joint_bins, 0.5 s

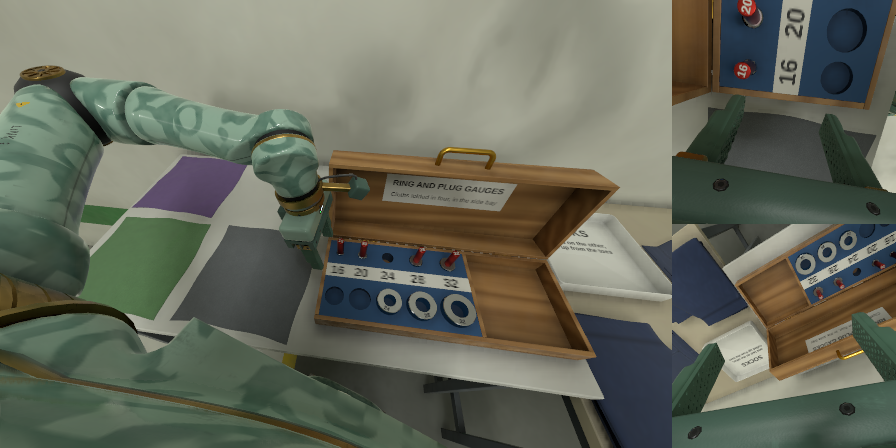R joints 168 42 -101 101 -93 144 -171, 295 -199 500, 12 1 -99, 0 100 1, 110. L joints 102 51 -96 136 -118 90 -21, 349 144 119, 3 -19 -98, -99 -17 1, 65. Torso joints 314. Base. Head 23 52. Camera 145 29 483, 57 24 -78, 39 -92 0

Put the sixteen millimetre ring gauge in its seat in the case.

128 128 128 128 128 128 128 255 121 208 127 124 152 104 46 136 128 128 128 128 128 128
